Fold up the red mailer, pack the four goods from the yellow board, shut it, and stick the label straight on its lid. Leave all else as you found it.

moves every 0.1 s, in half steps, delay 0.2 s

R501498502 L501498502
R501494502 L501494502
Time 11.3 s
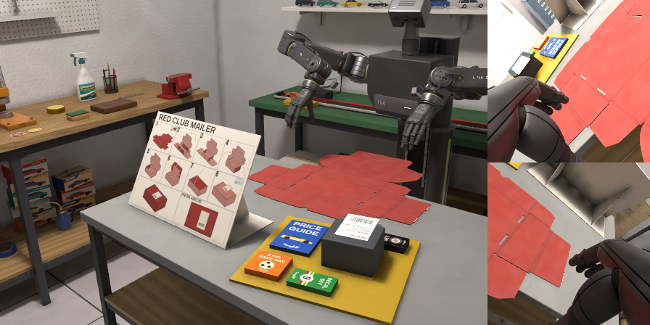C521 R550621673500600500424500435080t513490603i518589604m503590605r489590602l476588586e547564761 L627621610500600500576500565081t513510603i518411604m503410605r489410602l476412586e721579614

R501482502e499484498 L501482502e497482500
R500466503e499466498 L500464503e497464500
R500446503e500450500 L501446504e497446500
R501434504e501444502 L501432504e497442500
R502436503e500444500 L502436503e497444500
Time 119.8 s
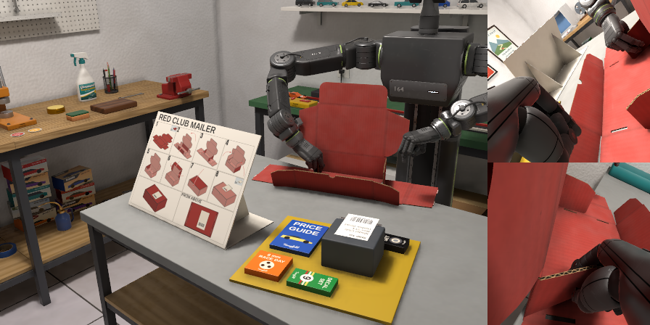C521 R558652641523594526573502431000t499547598i518539602m507549606r491536547l482536542e535578708 L616628590467594500594533499000t518463568i515460604m505464563r492466555l481468550e720566579

Le522582518
hold
hold
hold
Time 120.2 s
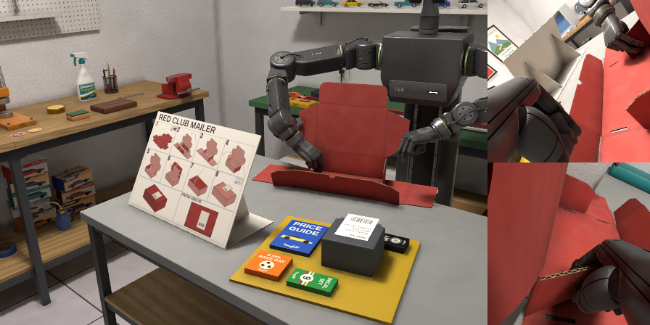C521 R558652641523594526573502431000t499547598i518539602m507549606r491536547l482536542e535578708 L616628591467594500594533499000t518463568i515460604m505464563r492466555l481468550e724580581

hold
L476512465501494502500
L454524429501488502500
L439534400501484502500
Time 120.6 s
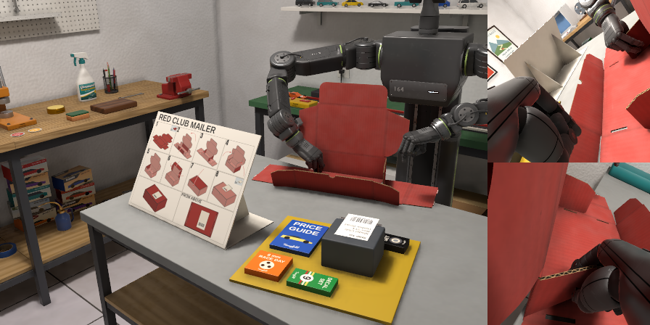C521 R558652641523594526573502431000t499547598i518539602m507549606r491536547l482536542e535578708 L616628591466594500594533499000t518463568i515460604m505464563r492466555l481468550e725583582

L435536396500482500500
L445542411500484500500
L458550433500486500500
L479562465
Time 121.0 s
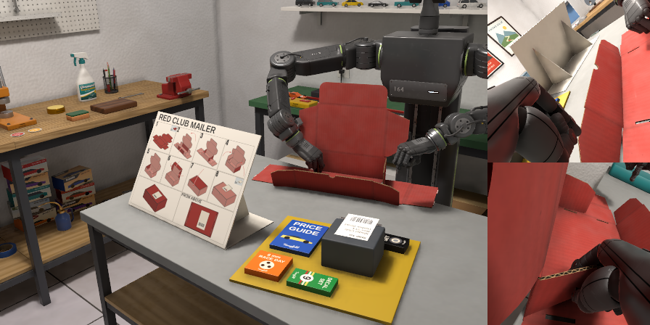C521 R558652641522594526573502431000t499547598i518539602m507549606r491536547l482536542e535578708 L607633577466594499594534506000t518463568i515460604m505464563r492466555l481468550e717585580

L496568495
L515560521497498500500
L528544537
L535518552497500503500
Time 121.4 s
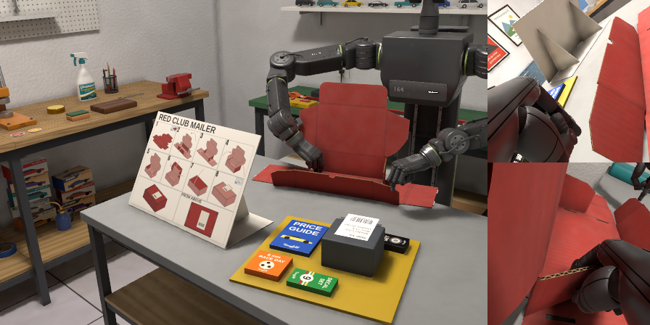C521 R558652641522594526573502431000t499547598i518539602m507549606r491536547l482536542e535578708 L602642569466594497593534512000t518463568i515460604m505464563r492466555l481468550e710590579

L538500565498504507500i500501500
L531490576499508511500
L519486580500512516500
L499486581500516518500i499500500
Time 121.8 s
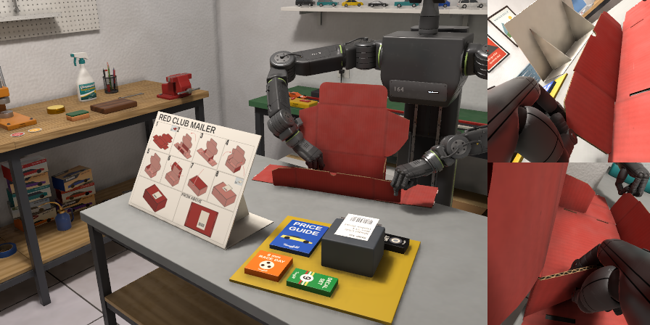C521 R558652641523594526573502431000t499547598i518539602m507549606r491536547l482536542e535578708 L607647575466594496593534511000t518463568i515460605m505464563r492466555l481468550e717596583

L480484576499518521500
L458482565499520521500
L440480549501520520500
L426482530501516514500
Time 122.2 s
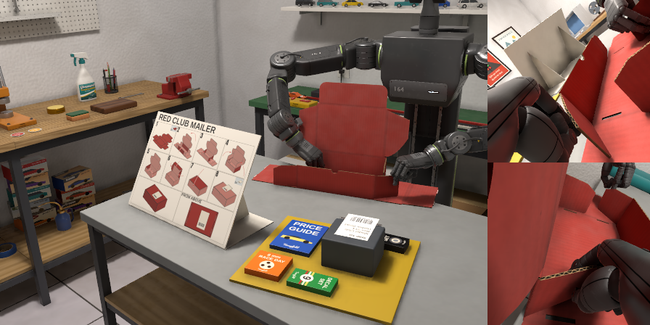C521 R558652641523594526573502431000t499547598i518539602m507549606r491536547l482536542e535578708 L610645588457590498590543505000t518463568i514460604m505464563r492466555l481468550e722601587

L418484513502510512500
L415490494501500507500i499498501
L417496480500490503500
L421506469500476500500
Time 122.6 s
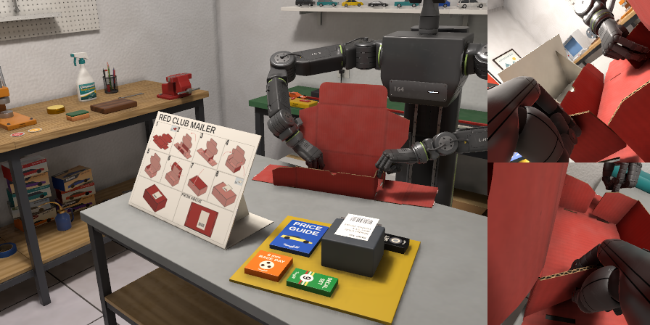C521 R558652641523594526573502431000t499547598i518539602m507549606r491536547l482536542e535578708 L598641596447585503585553495000t518463568i515461604m505464563r492466555l481468550e713603585

L430516462499466498500
L452516470499468498500i499497501
hold
Li499497501
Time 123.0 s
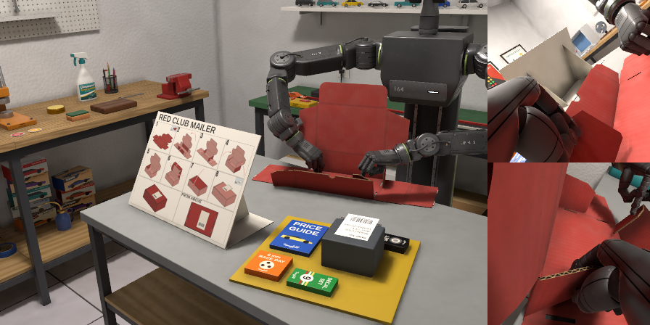C521 R558652641522594526573502431000t499547598i518539602m507549606r491536547l482536542e535578708 L584642592447585499584553503000t518463568i515461604m505464563r492466555l481468550e701611588

L502500499500500500500
L522492511500516500500
L545482523498530501500
L565474522500532500500
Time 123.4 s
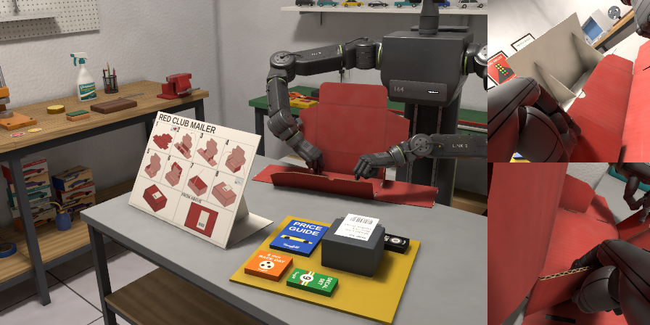C521 R558652641522594526573502431000t499547598i518539602m507549606r491536547l482536542e535578708 L581643590447585494584553510000t518463568i514460605m505464563r492466555l481468550e698616591

L573470513502524499500
L567464497502510490500e553414464
L559456483502500483500i500501500
L541444471501490473500
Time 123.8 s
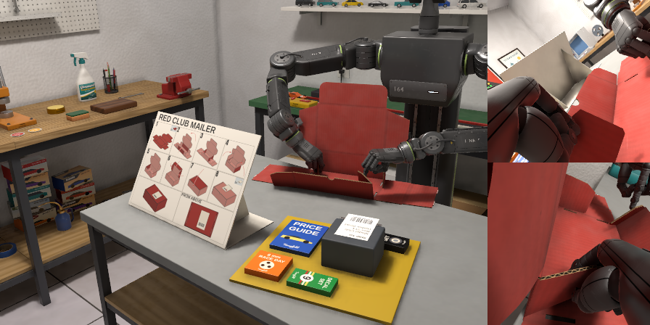C521 R558652641523594526573502431000t499547598i518539602m507549606r491536547l482536542e535578708 L590639593446584501584554497000t518463568i514458605m505464563r492466555l481468550e706605585

L524440463500486469500i500501500
L490462459501482473500i500501500
L459494459502482483500
L433522459501480492500
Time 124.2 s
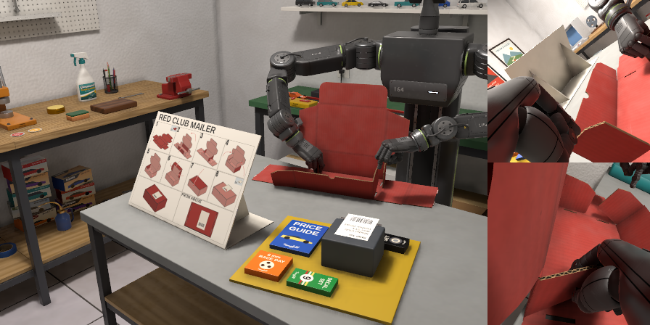C521 R558652641523594526573502431000t499547598i518539602m507549606r491536547l482536542e535578708 L598632590455589501589545499000t518463568i514459605m505464563r492466555l481468550e711592580

L425530458501480494500
L428536463499480496500
L440540471499482496500
L462554492
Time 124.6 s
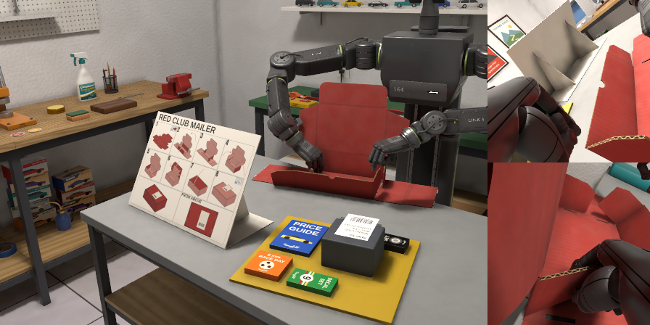C521 R558652641522594526573502431000t499547598i518539602m507549606r491536547l482536542e535578708 L590632582465593497593536510000t518463568i514460605m505464563r492466555l481468550e701591579

L486560511499492498500
L507548533
L519526549498498501500
L527504555
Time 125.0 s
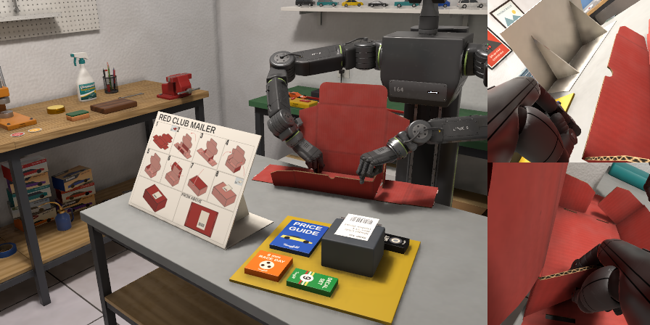C521 R558652641522594526573502431000t499547598i518539602m507549606r491536547l482536542e535578708 L583638579467594495593533517000t518463568i514460605m505464563r492466555l481468550e693597581

L527498555
L519498539t500501501
L508500519
L496502495i500502499e497492497
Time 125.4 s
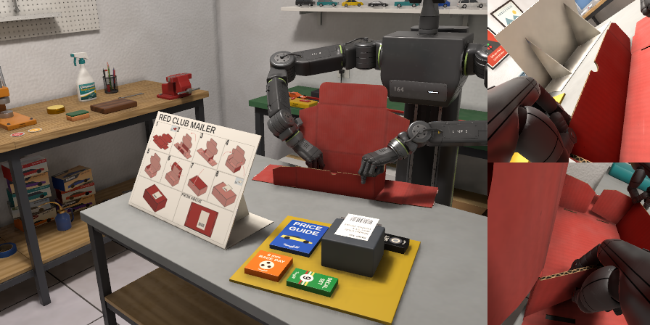C521 R558652641523594526573502431000t499547598i518539602m507549606r491536547l482536542e535578708 L587642587467594493592534518000t518462567i514459605m505464563r492466555l481468550e696603583

L488502482i500503499
L483490473
L482476468i500501500
L483454470i500502499
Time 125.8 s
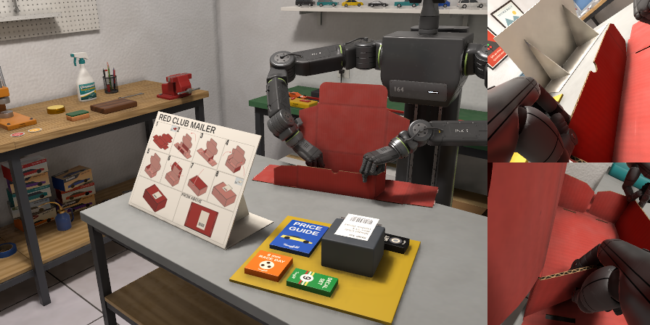C521 R558652641523594526573502431000t499547598i518539602m507549606r491536547l482536542e535578708 L587642588467594494592534518000t518463568i514460605m505464563r492466555l481468550e697603583

L493438475t500500499i500501500
L529442492500510497500i500499500
L570458507501520494500
L602472520501528492500
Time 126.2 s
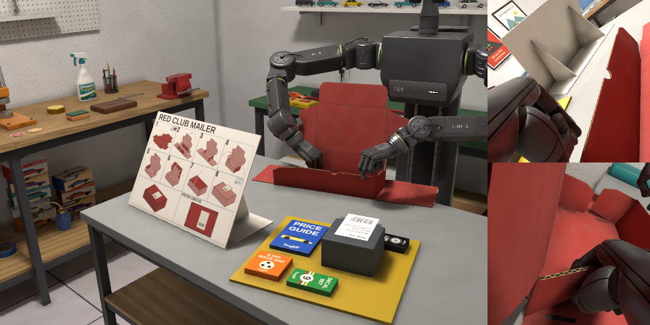C521 R558652641523594526573502431000t499547598i518539602m507549606r491536547l482536542e535578708 L585637584467594494592534518000t518463568i515461604m505464563r492466555l481468550e695598581

L614478523501532492500i500501500
L617478526501532492500
L608480525502532493500i500501500e596438507
L578486519503522495500i500499500
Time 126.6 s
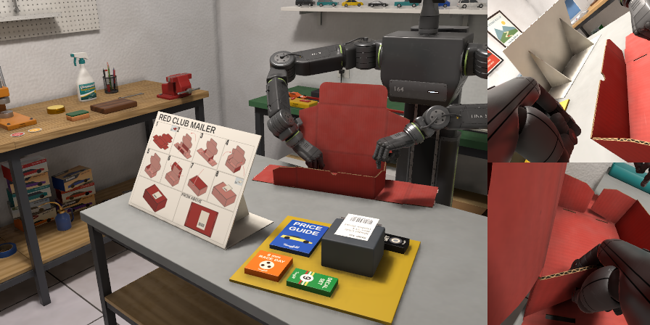C521 R558652641523594526573502431000t499547598i518539602m507549606r491536547l482536542e535578708 L598629585469595497595531506000t518463567i515460604m505464563r492466555l481468550e708589579

hold
hold
hold
Li500499501
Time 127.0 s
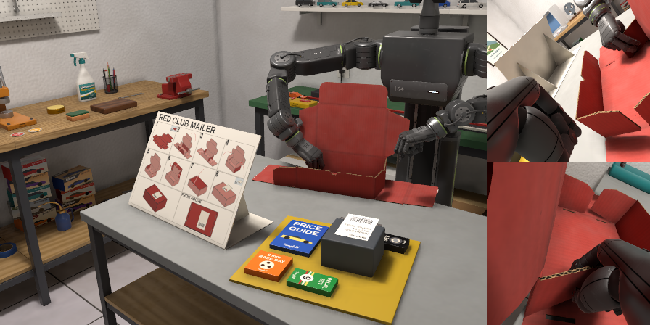C521 R558652641523594526573502431000t499547598i518539602m507549606r491536547l482536542e535578708 L613627589472596502596528493000t518463567i515462604m505464563r492466555l481468550e721581580

hold
Lt499499502i499496501
Lt499500513i498485504
Lt497515531i497468503
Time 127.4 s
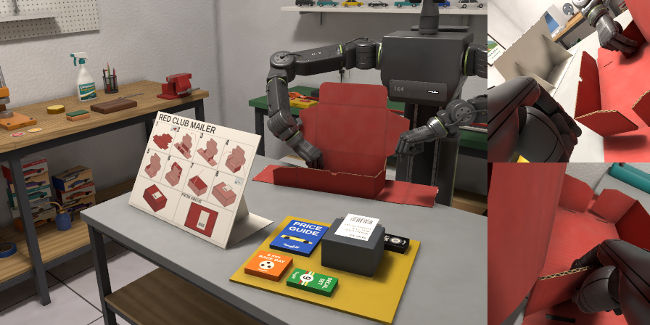C521 R558652641523594526573502431000t499547598i518539602m507549606r491536547l482536542e535578708 L613627589472596503596528493000t518463567i515461604m505464563r492466555l481468550e721581580

Lt496539534i499458499
Lt496544522l501500500
Lt498533506i501477495
Lt499516499i500488497
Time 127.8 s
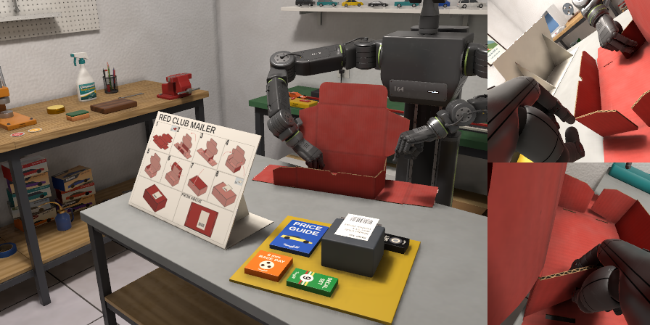C521 R558652641523594526573502431000t499547598i518539602m507549606r491536547l482536542e535578708 L613627589472596503596528493014t515476597i512434608m505464563r492466555l481468550e721581580

Lt500507499
hold
Lt500499500i500501500
L516508500500504500500t500491500i500507501
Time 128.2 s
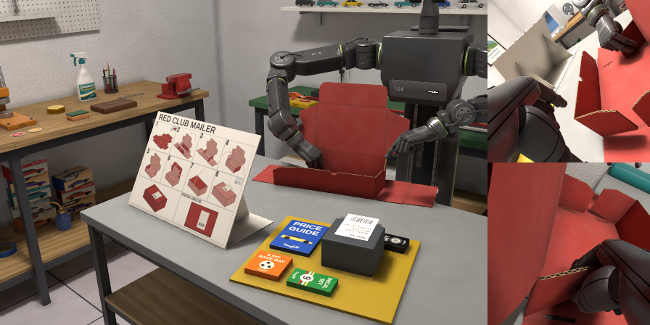C521 R558652641523594526573502431000t499547598i518539602m507549606r491536547l482536542e535578708 L613627589472596503596528493059t513510603i513413604m505464563r492466555l482468550e721581580

L540520498500510500500t500488496i500511496
L564532496500516503500t500485489i500514489
L574538496500518503500t500487488i500512487
L573540497500518503500t500490491i500509491
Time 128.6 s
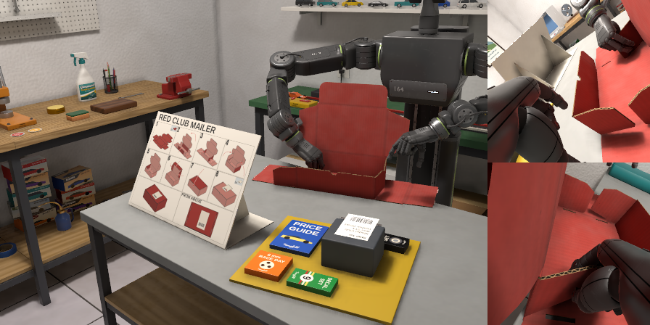C521 R558652641523594526573502431000t499547598i518539602m507549606r491536547l482536542e535578708 L616628589472596503596528491048t513502603i513420605m505464563r492466555l482468550e723581581

L568540498501518502500t500493499i500506499m500500499r500500499l500499499
L561542499501516502500t500502500i500500499m500499500r500500501l500499500
L554544500503514503500t500498499i500502499
L542546501500510503500t500499497i500500498r500500501l500500501
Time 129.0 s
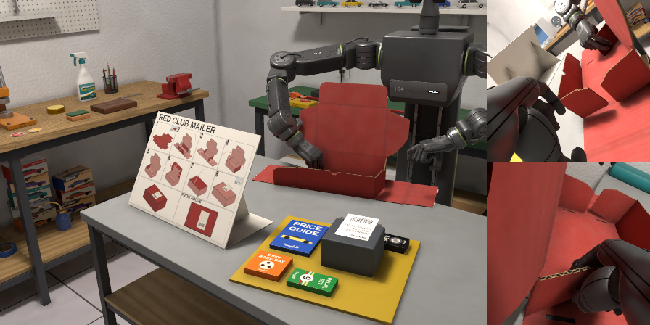C521 R558652641523594526573502431000t499547598i518539602m507549606r491536547l482536542e535578708 L628634588471596506594530481027t513488592i513434592m505464562r492466555l482467550e733581585

L531548506500508503500t500498498
L519548508500504503500m500501500
L510548510
L506548511503502503500
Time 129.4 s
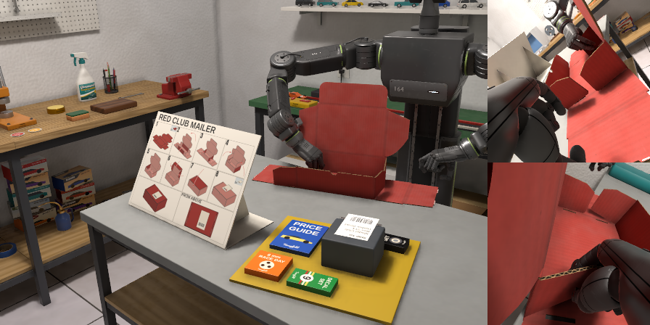C521 R558652641523594526573502431000t499547598i518539602m507549606r491536547l482536542e535578708 L636642588470595508591532475026t513487590i513434591m505463563r492466556l482467550e739584589

L505550512
L502540509
L501524507498500501500
hold
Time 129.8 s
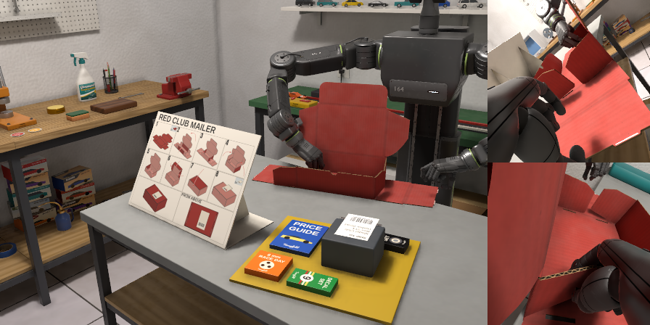C521 R558652641523594526573502431000t499547598i518539602m507549606r491536547l482536542e535578708 L638650590468594510590534474025t513487590i513434591m505464563r492466556l482467550e739589590

hold
hold
L498516501
L497532503
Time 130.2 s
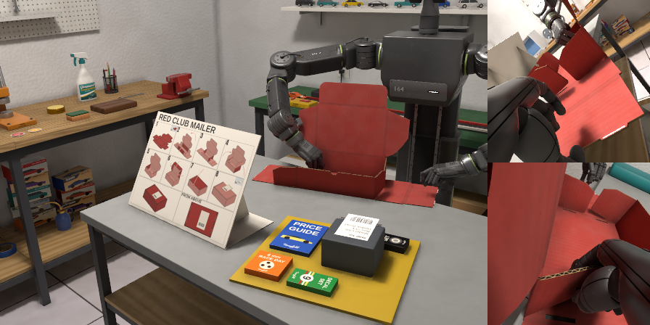C521 R558652641523594526573502431000t499547598i518539602m507549606r491536547l482536542e535578708 L638653590467594510590534474025t513487590i513434591m505464563r492466556l482467550e739590590

L494542505e485520497
L488538507
L484524508
L476512512
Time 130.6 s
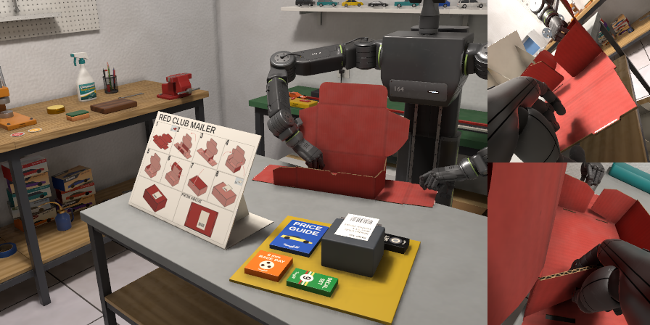C521 R558652641523594526573502431000t499547598i518539602m507549606r491536547l482536542e535578708 L638657591467594510590534474025t513487590i513434591m505464563r492466556l482467550e738593591

L475504513
L473500514i500500501
L479492509
L488480505
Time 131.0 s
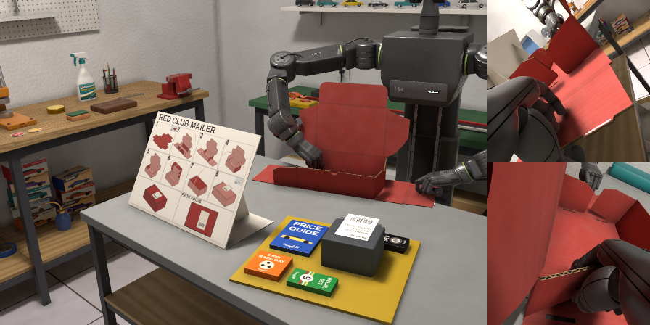C521 R558652641523594526573502431000t499547598i518539602m507549606r491536547l482536542e535578708 L635660592467594510590534474025t513487590i513435591m505464563r492466556l482467550e734594589

L494468502501500502500
L496456501501500504500
L491440502504500507500
L485426504505500512500
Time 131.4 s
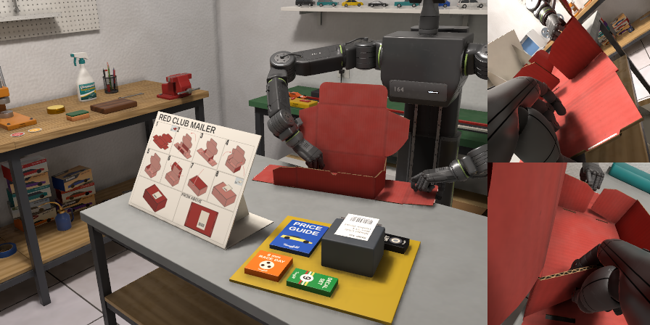C521 R558652641523594526573502431000t499547598i518539602m507549606r491536547l482536542e535578708 L632658593467594510590534474025t513487590i513434592m505464563r492466556l482467550e733593588

L477416506504500515500e509478498
L469414510504500517500e505480496
L460416515504502517500e492482491
L451420519506504516500
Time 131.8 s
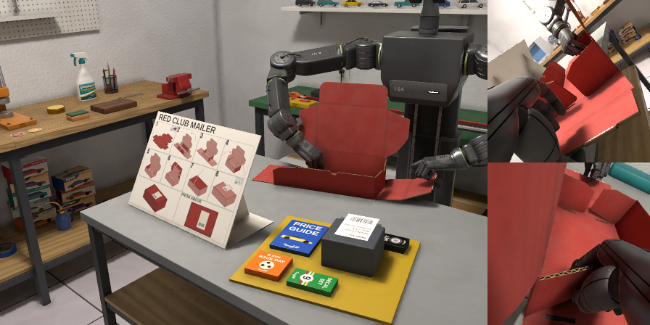C521 R558652641522594526573502431000t499547598i518539602m507549606r491536547l482536542e535578708 L630647594462592511588540474026t513487591i513434592m505464563r492466556l482467550e735590588

L443426526506508513500
L438432528505510512500
L430440531503512510500
L424448534504514507500
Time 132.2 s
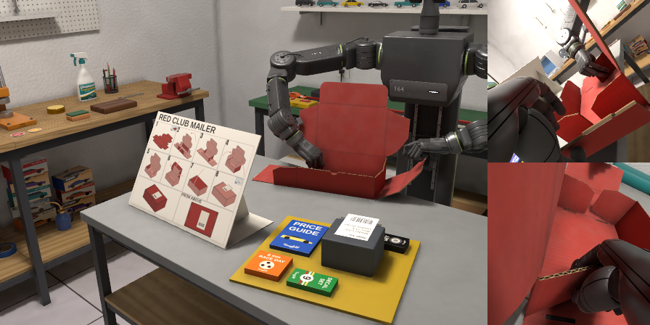C521 R558652641522594526573502431000t499547598i518538602m507549605r491536547l482536542e535578708 L623633597454587514583549474026t513487591i513434592m505464563r492466556l482467550e733587586

L420462535502516506500e422498471
L417472537501516504500
L414486540500512503500
L413500543501510502500
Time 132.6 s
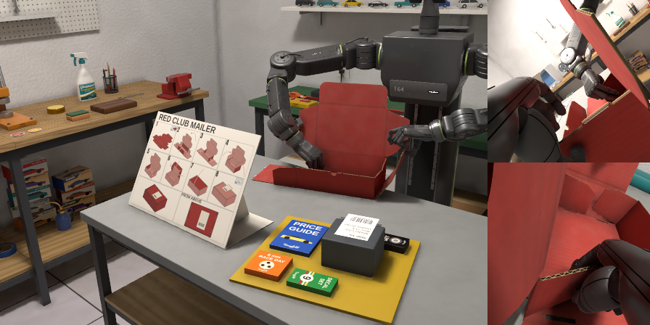C521 R558652641522594526573502431000t499547598i518538602m507549605r491536547l482536542e535578708 L611623603451585520579553469026t513487591i513434592m505464563r492466556l482467550e722587582

L415516541500506500500t499499500
L423528535499504498500
L444526523
L469516513499500498500
